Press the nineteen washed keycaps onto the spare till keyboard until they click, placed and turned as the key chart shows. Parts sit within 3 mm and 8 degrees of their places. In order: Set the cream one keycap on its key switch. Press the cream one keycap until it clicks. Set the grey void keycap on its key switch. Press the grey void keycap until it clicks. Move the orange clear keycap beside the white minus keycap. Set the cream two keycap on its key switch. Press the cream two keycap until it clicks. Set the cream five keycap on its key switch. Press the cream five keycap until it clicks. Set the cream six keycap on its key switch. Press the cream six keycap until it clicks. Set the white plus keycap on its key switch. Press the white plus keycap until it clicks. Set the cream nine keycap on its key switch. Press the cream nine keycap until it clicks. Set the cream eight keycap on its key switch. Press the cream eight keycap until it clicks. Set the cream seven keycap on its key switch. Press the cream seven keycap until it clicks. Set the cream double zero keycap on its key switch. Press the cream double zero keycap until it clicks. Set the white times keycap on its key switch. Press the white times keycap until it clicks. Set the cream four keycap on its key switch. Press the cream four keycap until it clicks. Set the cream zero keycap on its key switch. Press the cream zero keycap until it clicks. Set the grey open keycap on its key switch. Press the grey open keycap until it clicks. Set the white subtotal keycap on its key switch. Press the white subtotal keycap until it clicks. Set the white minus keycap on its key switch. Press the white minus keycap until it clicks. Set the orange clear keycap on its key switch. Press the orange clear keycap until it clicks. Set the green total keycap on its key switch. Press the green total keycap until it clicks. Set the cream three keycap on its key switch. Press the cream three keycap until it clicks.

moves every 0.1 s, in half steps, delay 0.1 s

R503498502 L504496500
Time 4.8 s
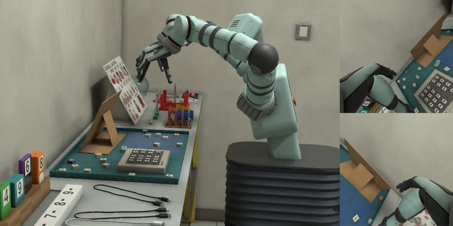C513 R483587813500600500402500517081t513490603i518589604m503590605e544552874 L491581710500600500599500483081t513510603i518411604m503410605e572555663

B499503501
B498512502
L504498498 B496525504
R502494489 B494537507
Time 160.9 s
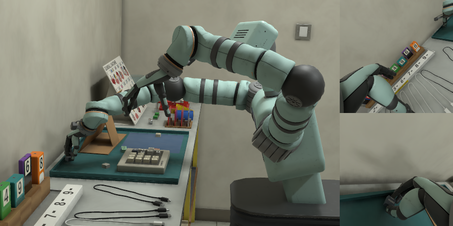C513 R419651719483598488440500580016t513524604i517554605m503552605e507591736 L489581586500600500600500492081t513510603i518411604m503410605e575555547

R538460496500532500500t501506498m500498499e502476494
R562482492500558500500t501508498i500493498m500497499
R583494488500578500500t501509498i500492498
R599498489500592500500t501510497i499491497
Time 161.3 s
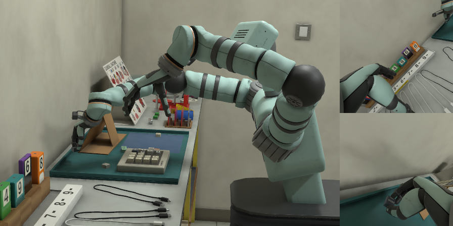C513 R426643717480598492461500592014t512525604i518553606m503550605e508584736 L489581586500600500600500492081t513510603i518411604m503410605e575555547

R605500495499600497500t502510497
R606500501499600497500t502510497
R605498509501600498500
R604498518499602497500
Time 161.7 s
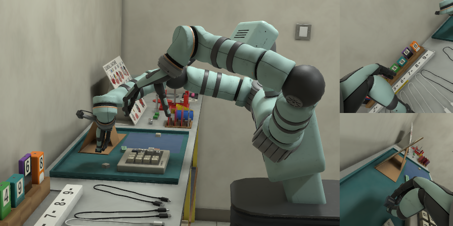C513 R447643716479598506531501595013t512526604i517553606m503549605e509579731 L489581586500600500600500492081t513510603i518411604m503410605e575555547

R601500528499602497500
R597500533499600497500e508520569
R594500542499600497500
R590500552499600497500
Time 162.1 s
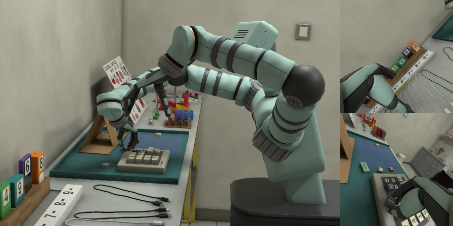C513 R469643721488598518588501548013t512526604i517553606m503549605e510580742 L489581586500600500600500492081t513510603i518411604m503410605e575555547

R588500560499602497500
R582500566499602497500
R577500572498602496500
R571498578498600496500
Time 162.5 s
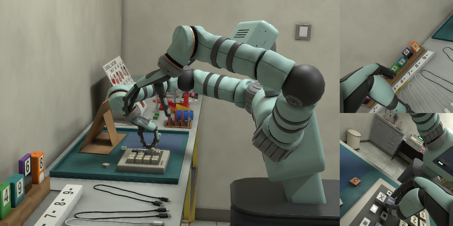C513 R490643735506598520594501466013t512526604i517553606m503549605e526592775 L489581586500600500600500492081t513510603i518411604m503410605e575555547

R567498582499600497500e616544601
R560500581499596497500
R547502568501578498500
R533508549500556500500
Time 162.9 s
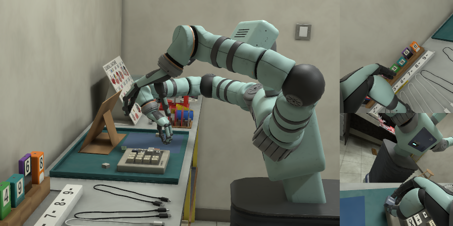C513 R503643752518598510548500413013t512526604i517553606m503549605e551597794 L489581587500600500600500492081t513510603i518411604m503410605e575555546

R516530527498530499500
R506552509501510498500
R502548501500502500500t502509498m500500501
R502530501t502507499i500493498m500501501
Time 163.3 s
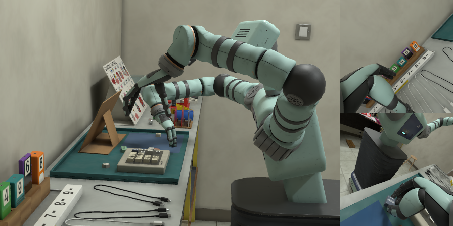C513 R506650757520598507530500405013t512526604i517553606m503549605e557599796 L489581586500600500600500492081t513510603i518411604m503410605e574555546

R503512499
Rt502507498
Rt502506498i500494498
Rt502504499i499496499m500501500
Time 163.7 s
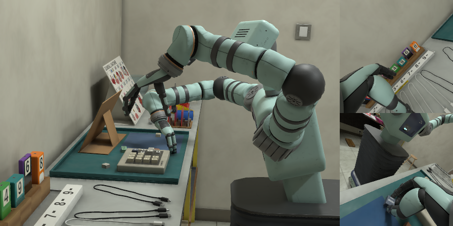C513 R506654757520598506530500405013t512525604i518553606m503549605e557601796 L489581586500600500600500492081t513510603i518411604m503410605e574555547

hold
R503498499i499495498
Rt500502499i500497499
Rt499500500i501500500m500499500
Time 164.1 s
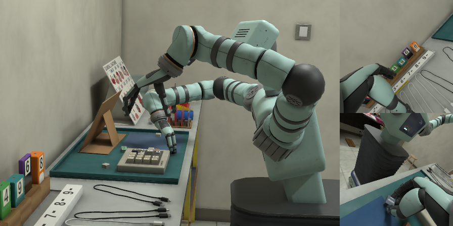C513 R506654757520598506530500405014t513525604i517554606m503550605e557601796 L489581586500600500600500492081t513510603i518411604m503410605e574555547

Rt500499500i501501500m500501500
Rt500499500i500502500m500502500
Rt500498500i500502500m500503500
Rt500497500i500503500m500504500
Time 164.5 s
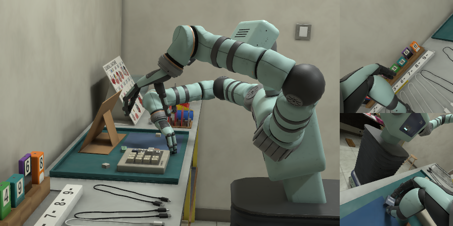C513 R506654757520598506530500405017t513524604i518555606m503551605e557601796 L489581586500600500600500492081t513510603i518411604m503410605e574555547

Rt500492500i500508500m500511500
Rt500490500i500509500m500513500
Rt500493500
Rt500496500
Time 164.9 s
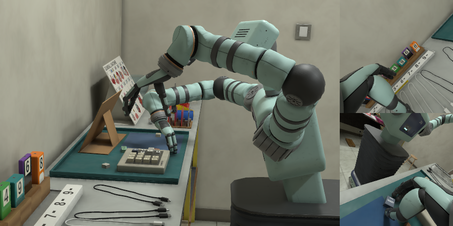C513 R506654757520598506530500405031t512517604i518562606m503560605e557601796 L489581586500600500600500492081t513510603i518411604m503410605e574555547

hold
hold
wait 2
R503492499
R503484499
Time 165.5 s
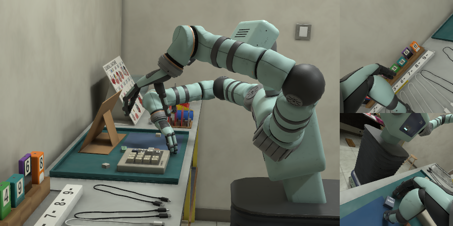C513 R507654757520598506530500405039t512514604i518565606m503565605e557601796 L489581586500600500600500492081t513510603i518411604m503410605e574555547

R500480500
R500480500
R503484499
hold
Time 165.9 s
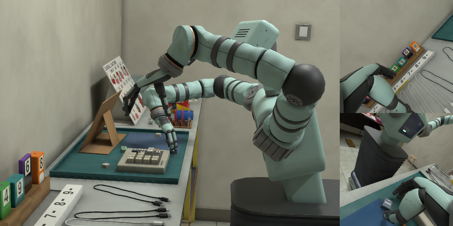C513 R506651757520598506530500405039t512514604i518565606m503565605e557599796 L489581586500600500600500492081t513510603i518411604m503410605e574555547

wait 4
R501496498
hold
hold
hold
R503498499500494500500t500503500i500498500m500499500
R504498498500482500500t501508499i499495499m500498499
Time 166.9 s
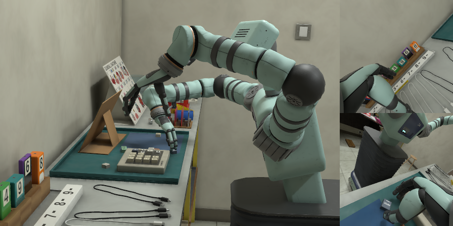C513 R506650757520598506531500405039t512514604i518565606m503565605e557599796 L489581586500600500600500492081t513510603i518411604m503410605e574555547

R504498498501458503500t500503500i500498500m500499500
R504498498500434504500t500499500m500498500
R504498498497420505500
R506498499495412504500t500498500
